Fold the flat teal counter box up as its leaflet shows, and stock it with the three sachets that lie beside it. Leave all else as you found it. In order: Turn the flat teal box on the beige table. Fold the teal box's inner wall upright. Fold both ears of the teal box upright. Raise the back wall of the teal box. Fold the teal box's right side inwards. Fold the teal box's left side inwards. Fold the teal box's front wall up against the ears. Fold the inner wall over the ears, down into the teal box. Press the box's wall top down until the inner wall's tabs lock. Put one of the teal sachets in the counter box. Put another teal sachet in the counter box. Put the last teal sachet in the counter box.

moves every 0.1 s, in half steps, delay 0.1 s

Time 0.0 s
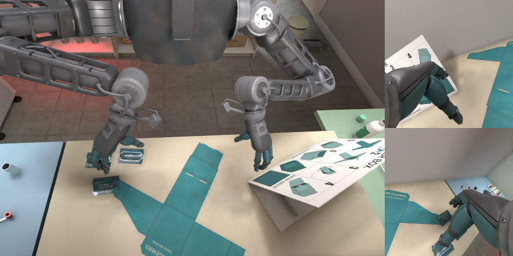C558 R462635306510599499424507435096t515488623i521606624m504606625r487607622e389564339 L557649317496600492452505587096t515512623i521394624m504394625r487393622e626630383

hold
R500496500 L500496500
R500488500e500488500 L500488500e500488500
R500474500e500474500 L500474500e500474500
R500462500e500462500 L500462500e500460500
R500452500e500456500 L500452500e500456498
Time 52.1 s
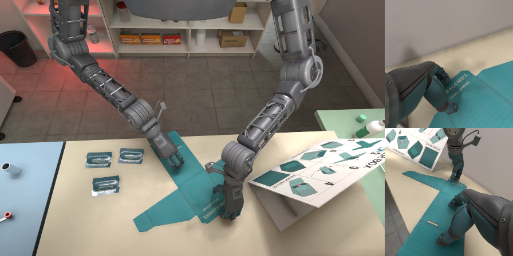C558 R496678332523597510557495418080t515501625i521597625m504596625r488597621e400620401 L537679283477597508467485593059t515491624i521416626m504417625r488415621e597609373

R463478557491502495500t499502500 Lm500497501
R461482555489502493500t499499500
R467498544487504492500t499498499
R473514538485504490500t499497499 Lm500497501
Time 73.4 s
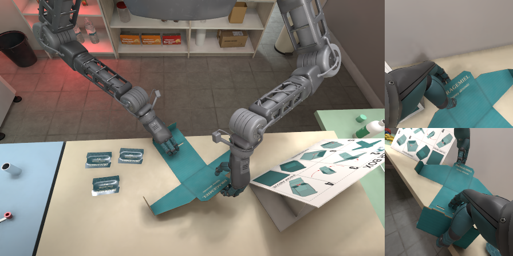C558 R492681344525597505557489418088t515495624i521597625m504597625r488597621e391614408 L534653297467594499463488592037t515478625i521422625m504430625r488430621e611604382

Rt500504501 L463472559474486503500t500495500m500499500r500505500e499520536
Rt500505501m499499501 L465482559472486504500t500495500r500505500e493522537
L467490555472484502500t500495500r500505500
L475498541472484500500t500495500r500500499
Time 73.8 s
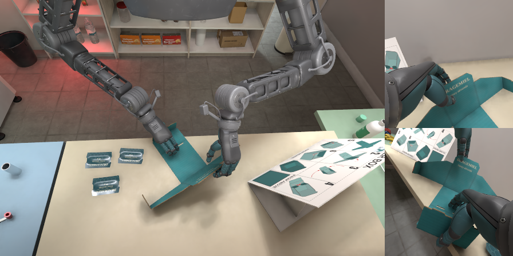C558 R492681344525597505557489418087t515495624i521597625m504598625r488597621e391614408 L526647308466591478454504589031t515472625i521422625m504430625r488436622e610609390

L485506524474484499500t500495500r500499500
Rt500505500 L496512513474482499500t500495500
Rm500498501 L499514508475482497500t500495500
Rt500506501m500498502 L499510506475482497500t500495500
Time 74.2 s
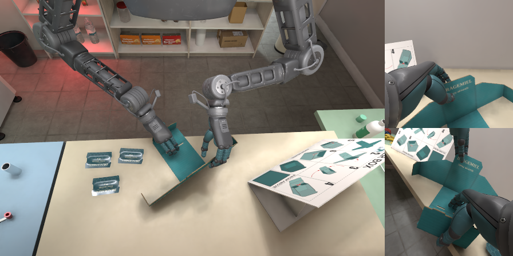C558 R492681344525597505557489418087t515496624i521597625m504598625r488597621e391614408 L523649313470585457443520580025t515466625i521422625m504430625r487435622e605614396

Rm500497502 L500506502475482497500t500495500
L502502500480486499500t500495500
Lt500495500
Lt500497499i500502500m500502500r500498500
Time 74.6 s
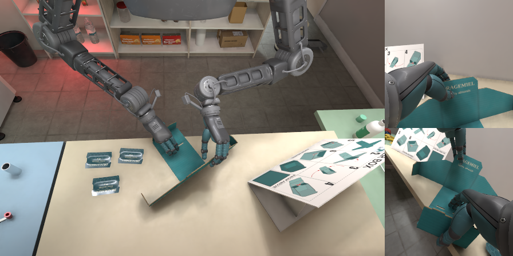C558 R492681344525597505557489418086t515496624i521597625m504598626r488597621e391614408 L524649312477578442436533569018t515459625i521422625m504430625r487435622e601617398

Lt501492496i500506499m500504499
Rt500506501 Lt501486494i500510499m500506499
Rm499496501 Lt502482492i500512498m500507498r500502499
Lt501488495i500508499r500503499
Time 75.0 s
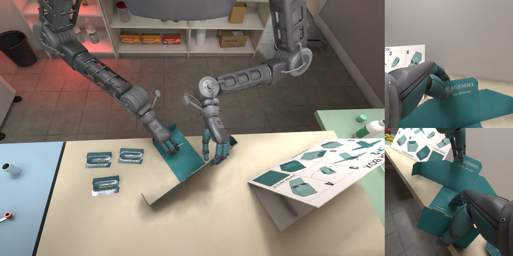C558 R492681344525597505557489418086t515496624i521597625m504598626r488597621e391614408 L524649312477578442436533569000t516447620i521431624m504435625r487433622e601617398

Li500506499m500505499r500504499
Lt500492497
Rm500496500 Li500506498m500506498
Lt501491496i500507499
Rt500507500 Lr500502500
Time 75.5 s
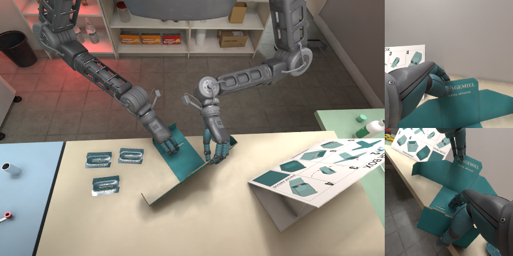C558 R492681344525597505557489418086t515496624i521597625m504598625r488597621e391614408 L524649312477578442436533569000t516446620i521432624m504435625r487436621e601617398

Rt500507501
Rt500502500i500487500m500486500r500488500 L499502504i499507498m501506498
Rt500500501m500487500 L493506511e498502498
Ri500488500m500487500r500488500 L488510516e494504499
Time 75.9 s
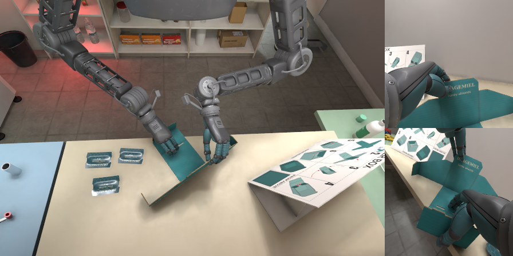C558 R492681344525597505557489419081t515494624i521586625m504592625r488590621e391614408 L523649313477578442436533569000t517446620i521432625m504435625r487436622e601617398

Ri500488500m500488500r500488500 L486512520
R497508506t500502500i500488500m500488500r500488500 L488514518
R497506506i500489500m500488500r500488500 L492512513t499493496m500507497r501503499
R493490511502494502500i500495500m500488500r499488500 L495512507502500500500
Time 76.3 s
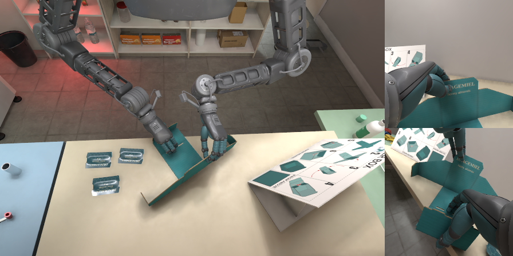C558 R492681344525597505557489419070t515492624i521572625m504581625r488581621e391614407 L522650315477577441436534569000t518444619i520432625m504434625r487435622e600618399

R486462520498484502500t500502501i500497500m500489500r499489500
R484432520490472503500t500509501i500497499m500501500r500499500
R486412518486466504500t500518502i500492499m500502500r500498500 Lt498494498i500508498m500508497r500504499
R485416496486464502500t500504500i500500501m500496500
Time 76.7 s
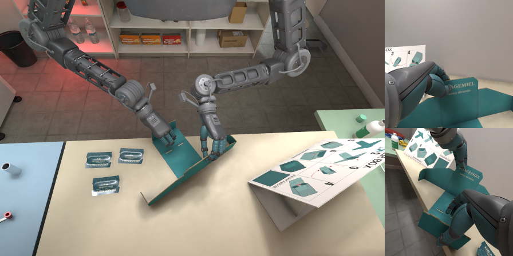C558 R489666347522597502572485433050t515505626i521565625m504575625r487572622e381607401 L522650315478577441436534569000t517444620i521432625m504434625r488435622e600618399

R479432464486464502500t500508499i500503501m500496500r500497500
R475450431486464502500t500505499m500496500
R475460414486464504500t500510499
R476470408486464504500t500513500
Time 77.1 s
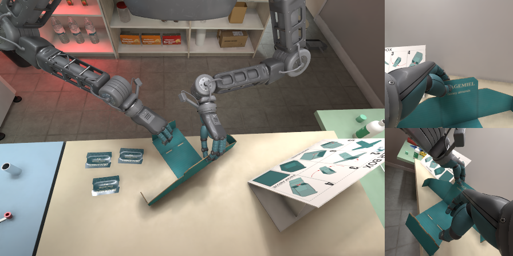C558 R486657336521598498586481452044t515511624i521569626m504570625r487570622e373596383 L522650315478577441436534569000t517444620i521431625m504434625r487435622e600618399

R484478405486464502500t500510500i500499500m499500500
R494486402484464502500t500509499i500495499m500497500
R503494401484464502500t500505500i500500499m500499501
R510500402484464502500t500506499i500498499m500499500
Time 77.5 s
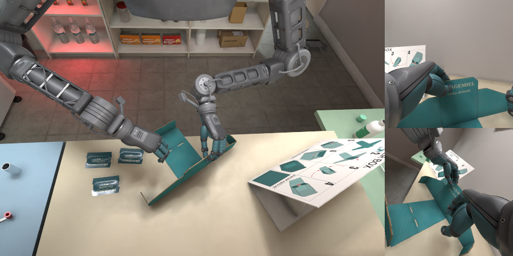C558 R484655316520598493595479478030t515523624i521567625m504568625r487570622e376590366 L522650315478577441436534569000t517444620i521431625m504434625r487435622e600618399

R512502402486464504500t501512498i500495499m500497499 Lt497495497r501505498
R512502402484462504500t500500501i500502501m500501500
R512502402484462502500t500497501
R512504406484464502500
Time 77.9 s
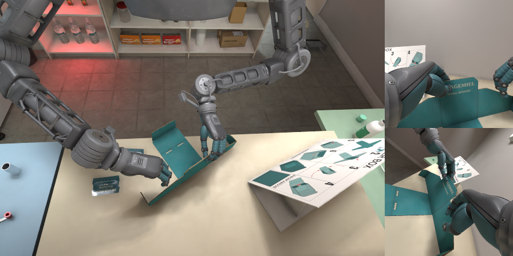C558 R487655293521597487597480510028t515526624i521569625m504569625r487570622e387593354 L522650315478577441436534569000t517444619i521432625m504434625r488435621e600618399

R511504412486466504500
R507502429488474503500
R504502451492482503500
R501504476494490501500
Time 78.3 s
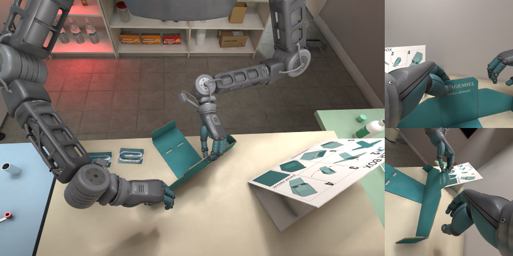C558 R489656279522596484594483528030t515525624i521569626m504569625r487570622e400595344 L522650315478577441436534569000t517444619i521432625m504434625r488435621e600618399

R499502490
hold
Lt497496498r500504499
hold
hold
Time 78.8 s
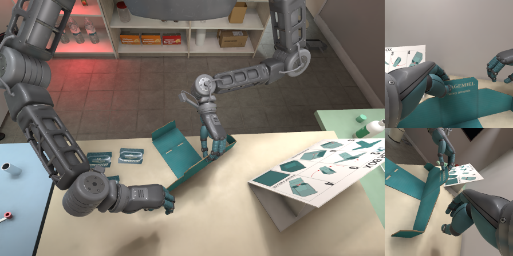C558 R489656279523596483594483529030t515525624i521569626m504569625r487570622e401595344 L522650315478577441436534569000t517444620i521432624m504434625r488435622e600618399

hold
R498502502
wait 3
R501514504 L499514504
R501530506500498500500 L499516504
R501546506 Lt496497498
